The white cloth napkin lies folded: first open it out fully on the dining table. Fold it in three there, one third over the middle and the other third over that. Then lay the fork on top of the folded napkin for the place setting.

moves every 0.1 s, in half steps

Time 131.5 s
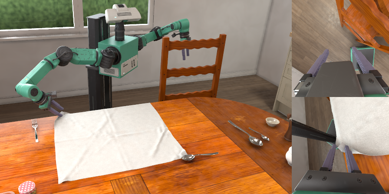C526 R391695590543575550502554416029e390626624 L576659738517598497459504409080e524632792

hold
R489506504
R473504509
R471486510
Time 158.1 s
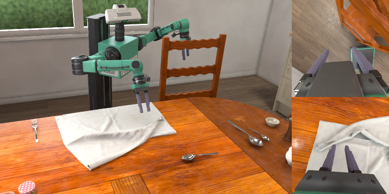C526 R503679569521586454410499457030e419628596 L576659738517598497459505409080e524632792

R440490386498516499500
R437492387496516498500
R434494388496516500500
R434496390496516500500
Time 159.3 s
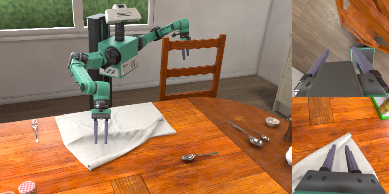C526 R454682501504581441400499493030e415625599 L576659737517598497459505409080e524632792

R420522426494514499500
R435520442494512499500
R455514460496510500500
R475510479498506499500
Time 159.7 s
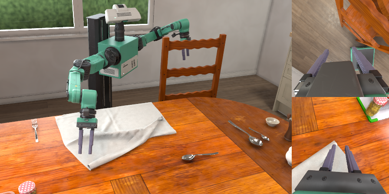C526 R441685489499579438400500501030e420633595 L576659737517598497459505409080e524632792

R490506493
hold
hold
hold
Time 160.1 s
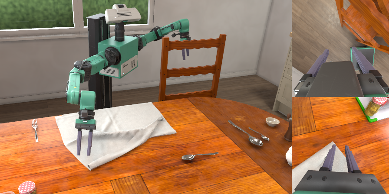C526 R441686488499579438400500501030e421634594 L576659737517598497459505409080e524632792

hold
R502500505
hold
hold
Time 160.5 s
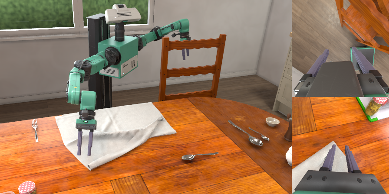C526 R441686489499579438400500501030e421634595 L576659737517598497459505409080e524632792

hold
R513498486499510497514
R526504475498522495500
R527530473501528494500
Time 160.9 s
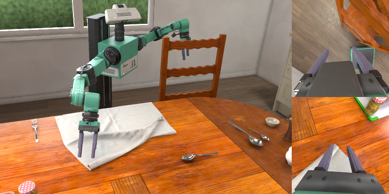C526 R444687485495579438401503511044e427639592 L576659737517598497459505409080e524632792

R526544475498526495500
R521544488499516497500
R510536498
R501520503
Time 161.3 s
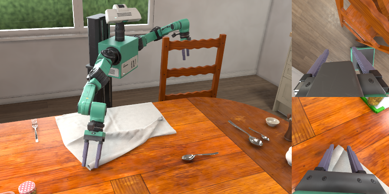C526 R448697482491579439402505521044e442642590 L576659737517598497459505409080e524632792

R499506502
hold
hold
hold
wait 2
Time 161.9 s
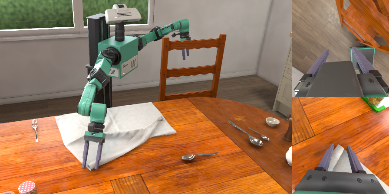C526 R448697482491579439402505521044e443642590 L576659737517598497459505409080e524632792

R497496501
hold
hold
hold
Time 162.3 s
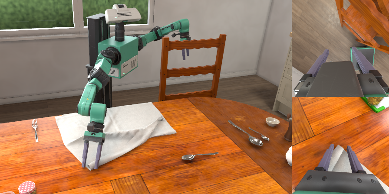C526 R448697482491579439402505521044e443641590 L576659737517598497459505409080e524632792

R499496502500500500460
R499496502500500500460
R498498504500500500460
R498498504500500500491
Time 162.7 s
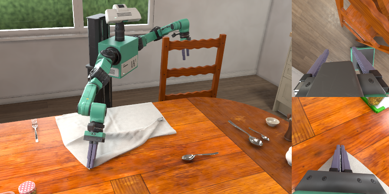C526 R448697482491579439402505521002e443641590 L576659737517598497459505409080e524632792

R496500503500500500495
hold
R499498502
hold
hold
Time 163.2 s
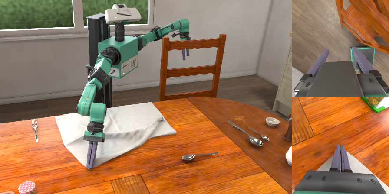C526 R447697482491579439402505521002e443641590 L576659737517598497459505409080e524632792

hold
R488478510499502497500
R480458523501506494500
R472444544503508490500
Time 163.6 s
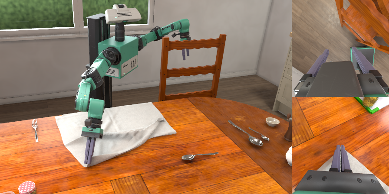C526 R445691485491579439403508524002e434643591 L576659737517598497459505409080e524632792

R465436559505512485500
R461442575507514481500e411398537
R453456582510518480500
R437474587510522478500
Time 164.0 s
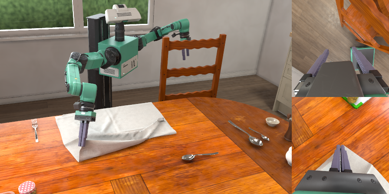C526 R436681500494582443408518536002e415625599 L576659738517598497459505409080e524632792

R436482587510522480500
R436492587510524480500
R439502588512524479500
R440514587511524481500
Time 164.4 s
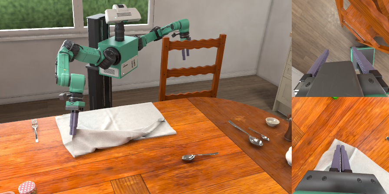C526 R422680518497586449419528552002e402614613 L576659737517598497459505409080e525632792

R441524585509524482500
R444532579509522482500
R448538575511520483500
R455544565509518486500
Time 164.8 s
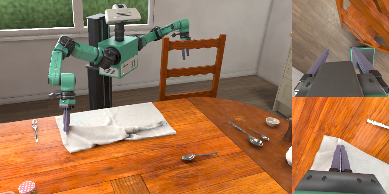C526 R411687534500589454432534565002e393613627 L576659738517598497459505409080e525632792

R462544555507516490500
R472538540505512494500
R480528528503508495500
R489516517502504496500
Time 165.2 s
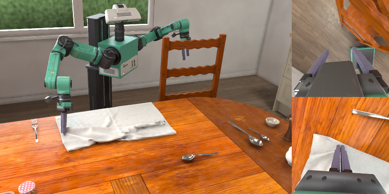C526 R405695542501590457440535571002e390614633 L576659737517598497459505409080e524632792

hold
hold
hold
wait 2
R501500498
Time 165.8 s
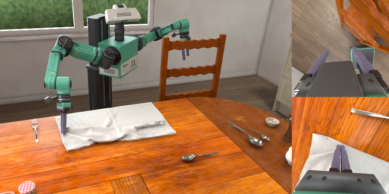C526 R405695542501590457440535572002e390614633 L576659738517598497459505409080e524632792

hold
hold
hold
R499498502500500500524
hold
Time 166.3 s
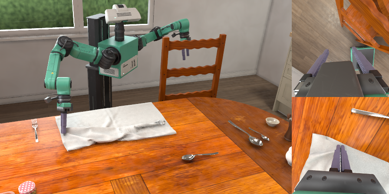C526 R405696542501590457440535572002e390614633 L576659738517598497459505409080e524632792

hold
hold
hold
hold
R498498504502500501500
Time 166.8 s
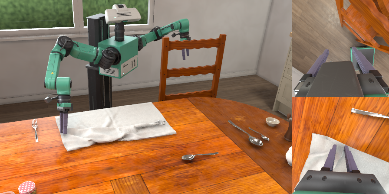C526 R405696542501590457440535572026e390614633 L576659737517598497459505409080e524632792

R494498513511500501500
R490500526521500499500
R486502533525500499500
R485498535527500500500
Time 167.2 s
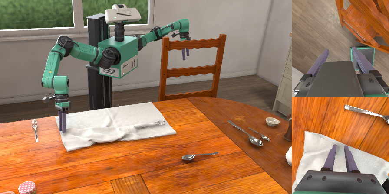C526 R403696547502596471440524576026e390614632 L576659737517598497459505409080e524632792

R494488539527498500500
R509474545523494498500
R534452543517484497500e499490515
R559440542510474498500e477536520
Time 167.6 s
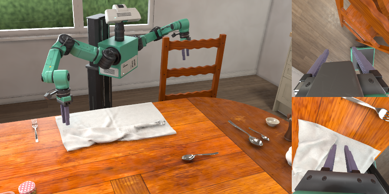C526 R408688556504599486433513573026e391612632 L576659737517598497459505409080e525632792

R584446537505470503500e477544511
R605458527503468504500e498516486
R624472520502464505500e515494465
R633480514502464505500
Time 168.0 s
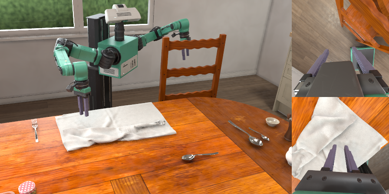C526 R431680562504599489417509554026e390616631 L576659738517598497459505409080e524632792

R638484514500466504500
R638488514501464503500
R639492516499462502500
R639496521499462502500
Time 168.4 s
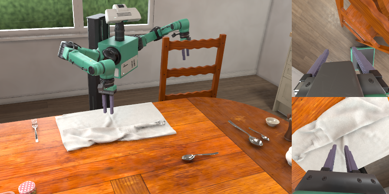C526 R462678565503599490405506530026e400615615 L576659737517598497459505409080e524632792

R637500524496462503500e566538419
R636502526495462502500e575560419
R631504528491462500500e585578426
R626506528491462500500
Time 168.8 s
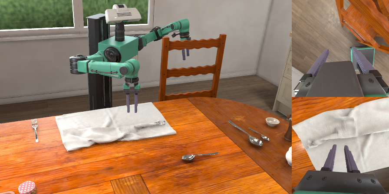C526 R491679571504599487400504501026e417627597 L576659737517598497459505409080e524632792

R620510527489464499500
R616512527489466499500
R607510527488468501500
R596512527488472501500
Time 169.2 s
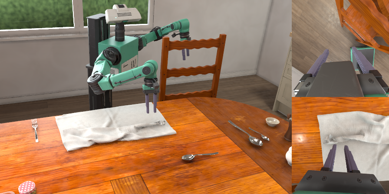C526 R515682576506598481403502477026e442649591 L576659737517598497459505409080e524632792

R574510521489478499500
R551508514491484500500
R525504508494490499500
R507500503
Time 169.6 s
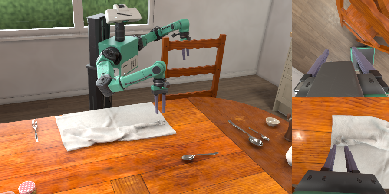C526 R525684579508597477406500467026e453652592 L576659738517598497459505409080e524632792

hold
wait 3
R498500499
hold
R497500501
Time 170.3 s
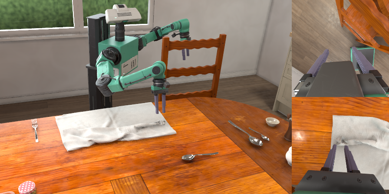C526 R524684579508597477406500467026e452652592 L576659738517598497459505409080e524632792

hold
hold
hold
R503502484514500503482
R508506466526500506500e526488502
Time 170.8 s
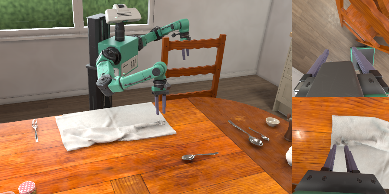C526 R525684576507598484406501467026e453652592 L576659738517598497459505409080e524632792

R514514453535498506500e537478502
R516522445540498504500
R515528447538500499500
R513532460530500497500
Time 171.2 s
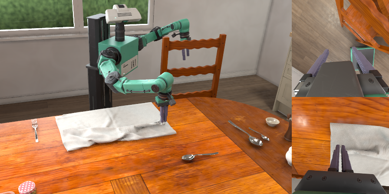C526 R528690565504599513406508468006e464648594 L576659737517598497459505409080e524632792

R509534467525500494500
R503532484520500496500
R498526508515498501500
R494516526512498503500
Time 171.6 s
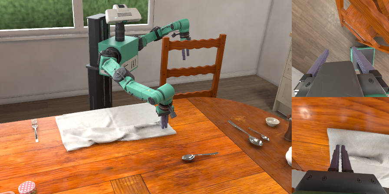C526 R529696564505596528406514469006e474643598 L576659738517598497459505409080e524632792

R491506538507500503500
R484500546
R484496552496500498500
R485494559486500497500
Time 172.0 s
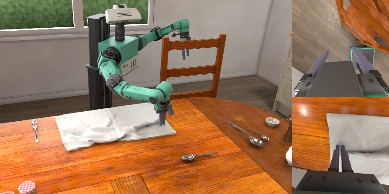C526 R527697574504596527406513469006e465651595 L576659737517598497459505409080e524632792

R486496565475502497500
R490500566470502494500
R492504563468502493500
R492504563465502494500
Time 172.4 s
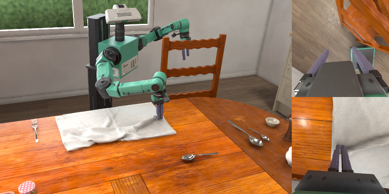C526 R525697587508600502406509467006e451656593 L576659738517598497459505409080e524632792

R491502565465502494497
R490486557469500496500
R489460546477500498500
R488446525484502501507
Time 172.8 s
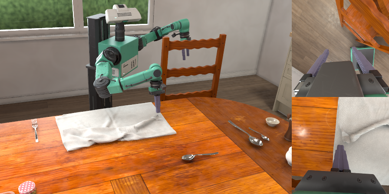C526 R522692599511598481406504466000e449655592 L576659738517598497459505409080e524632792

R489448504489502504500e518476495
R495462493496500505500e513474495
R498482495
hold
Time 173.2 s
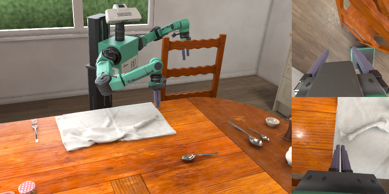C526 R522686598509597477406501467004e451651592 L576659738517598497459505409080e524632792

hold
hold
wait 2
R494496475500500500540e485486495
R490494448503500499540e472476493
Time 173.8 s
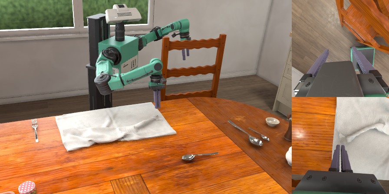C526 R521686594508597478406501467004e450650591 L576659738517598497459505409080e524632792

R480492421508500497540
R469494398512500499540
R455498387513500502516
R442502385513500504500
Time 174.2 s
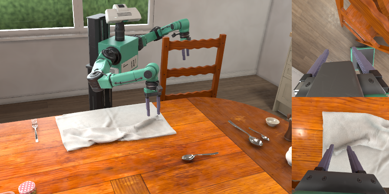C526 R514685572508599487406503467044e441645591 L576659737517598497459505409080e524632793

R438508390515500510500
R440516400518500513500
R457536428521500512500
R475552459522500510500
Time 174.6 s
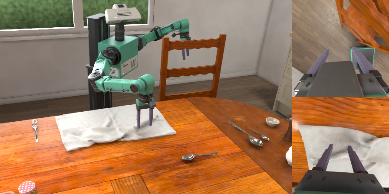C526 R503691553500600503405501467050e443645590 L576659737517598497459505409080e524632792

R483546494516500508500
R485530522509500504500
R484514537504500502500
R482504547
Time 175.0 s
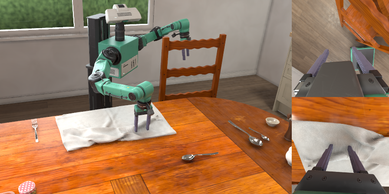C526 R500697558497600509406500467050e443647591 L576659737517598497459505409080e524632792

R480500555497500501500
R479500561494500499500
R476500564493500497500
R474500567491500496500
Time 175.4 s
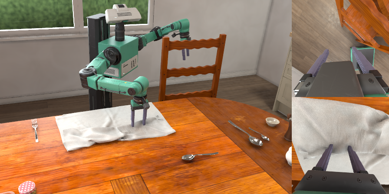C526 R495697570498600504406500467050e430642592 L576659737517598497459505409080e524632792

R473500569489500495500
R474500572489500495500
R476494573
R482482574
